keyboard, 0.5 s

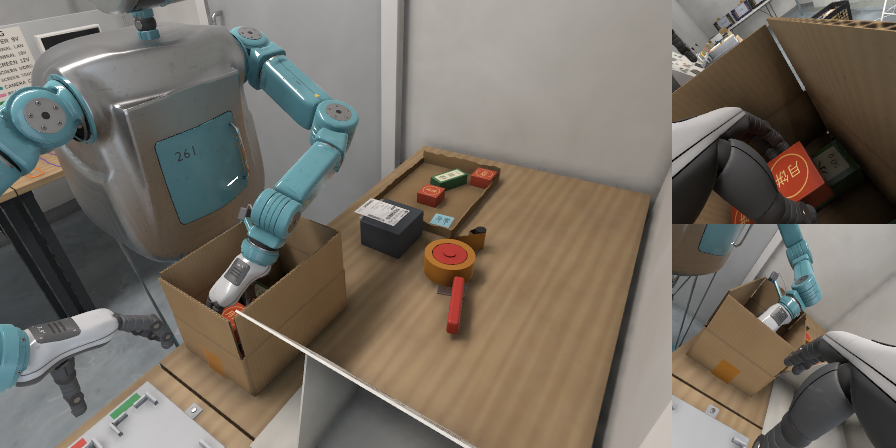R -303 440 332, 11 98 15, 67 -19 72, 96, tips 15 -12 123, 21 106 124, 4 106 125. L -226 572 538, -14 98 11, 61 0 80, 64, tips 14 -7 124, 21 -86 125, 4 -86 125. Base. Camera 645, -4 57 82, 100 6 0

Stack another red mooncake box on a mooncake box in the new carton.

L> r70 thumb 1 0 0
